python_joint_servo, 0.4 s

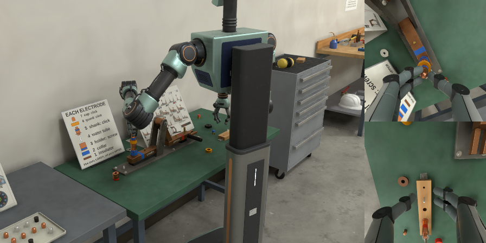R joints -9 -1 115 -1 -106 -17, 361 -232 115, -1 0 -100, 96 29 -1, 33, tips 0 -26 146, 12 24 147, -12 25 147. L joints -14 47 122 48 -99 9, 344 364 189, -1 -2 -100, -97 25 1, 8, tips 0 13 146, 12 -12 147, -12 -12 147. Torso joints 825. Base. Camera -1293 1143 940, 78 -51 -36, -55 -83 -1
right.servo_j([-0.155, -0.023, 1.999, -0.023, -1.855, -0.302])
right.gripper.move(0.033)
right.move_thumb(0.000, -0.026, 0.146)
right.move_index(0.012, 0.024, 0.147)
right.move_middle(-0.012, 0.025, 0.147)
left.servo_j([-0.240, 0.827, 2.137, 0.831, -1.726, 0.160])
left.gripper.move(0.008)
left.move_thumb(0.000, 0.013, 0.146)
left.move_index(0.012, -0.012, 0.147)
left.move_middle(-0.012, -0.012, 0.147)
torso.move(0.825)
base.move(0.000, 0.000, 0.000)

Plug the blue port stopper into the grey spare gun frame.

right.servo_j([0.049, -0.006, 1.664, -0.007, -1.710, -0.042])
right.gripper.move(0.034)
right.move_index(0.012, 0.025, 0.147)
left.servo_j([-0.241, 0.856, 2.152, 0.859, -1.723, 0.181])
left.gripper.move(0.030)
left.move_thumb(0.000, 0.024, 0.145)
left.move_index(0.012, -0.023, 0.146)
left.move_middle(-0.012, -0.022, 0.146)
